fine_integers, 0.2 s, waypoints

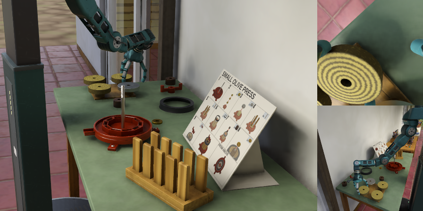R 464 286 49, -18 6 -98, 18 -98 -9, 122, tips 0 -68 152, 60 35 152, -60 35 152. Base. Camera -460 -1731 723, 45 82 -35, 88 -47 3
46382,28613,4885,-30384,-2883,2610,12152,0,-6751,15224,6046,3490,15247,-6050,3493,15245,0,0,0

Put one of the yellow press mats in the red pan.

46381,28610,4886,-30417,-2864,2547,9910,0,-6451,15324,5437,3170,15347,-5396,3104,15339,21,0,-6
